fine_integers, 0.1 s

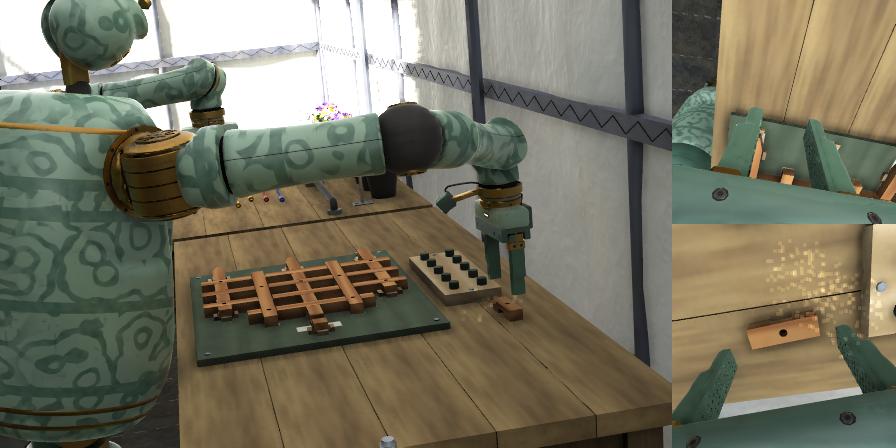R 599 -367 47, 0 0 -100, 46 89 0, 86. L 522 303 157, 0 0 -100, 85 -53 0, 37. Base. Camera -567 -1386 515, 62 75 -23, 75 -65 -10
59908,-36672,4670,7492,30462,-24,8650,52239,30288,15748,-27456,-15249,-61,3682,0,0,0

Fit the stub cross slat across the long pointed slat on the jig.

59884,-36733,3907,7494,30461,-25,8650,52237,30270,15738,-27452,-15247,-72,3682,-1,-18,5
